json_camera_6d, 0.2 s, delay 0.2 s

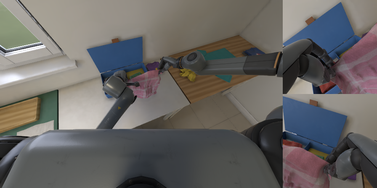R 121 -157 621, -42 45 78, -33 -88 33, 0, tips 16 39 124, 24 49 125, 6 47 124, -13 48 121. L -96 -72 587, 10 30 95, 23 92 -31, 0, tips 18 -44 121, 25 -58 123, 6 -52 126, -13 -50 121. Base. Head 0 63. Camera 780, 0 -45 -89
{"right": {"position": [0.121, -0.157, 0.621], "rotation": [-0.841, 0.122, -0.527, -0.335, -0.883, 0.329], "gripper": 0.000, "thumb": [0.016, 0.039, 0.124], "index": [0.024, 0.049, 0.125], "middle": [0.006, 0.047, 0.124], "ring": [-0.013, 0.048, 0.121]}, "left": {"position": [-0.096, -0.072, 0.587], "rotation": [0.968, -0.251, -0.022, 0.232, 0.921, -0.313], "gripper": 0.000, "thumb": [0.018, -0.044, 0.121], "index": [0.025, -0.058, 0.123], "middle": [0.006, -0.052, 0.126], "ring": [-0.013, -0.050, 0.121]}, "base": [0.000, 0.000, 0.000], "head": [-0.002, 1.099]}

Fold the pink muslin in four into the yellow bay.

{"right": {"position": [0.124, -0.139, 0.643], "rotation": [-0.845, 0.131, -0.518, -0.346, -0.873, 0.343], "gripper": 0.000, "thumb": [0.022, 0.071, 0.108], "index": [0.022, 0.030, 0.115], "middle": [0.006, 0.039, 0.120], "ring": [-0.013, 0.049, 0.121]}, "left": {"position": [-0.095, -0.052, 0.611], "rotation": [0.968, -0.251, -0.019, 0.231, 0.915, -0.330], "gripper": 0.000, "thumb": [0.021, -0.067, 0.109], "index": [0.024, -0.046, 0.119], "middle": [0.006, -0.039, 0.119], "ring": [-0.013, -0.050, 0.121]}, "base": [0.000, 0.000, 0.000], "head": [-0.002, 1.099]}
